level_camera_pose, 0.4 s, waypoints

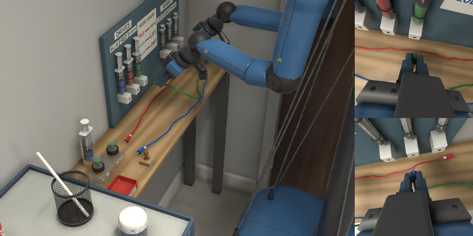R 45 863 1638, -57 78 25, 40 0 92, 13. L -59 863 1401, -57 79 25, 40 0 91, 13. Base. Camera 976, 0 59 81, 100 1 0
R511716659443578525540500592013 L485716600443579525540500591013 B500500500

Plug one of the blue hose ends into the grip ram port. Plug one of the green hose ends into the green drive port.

R510716660442577525540500592000 L484716600443579525540500592000
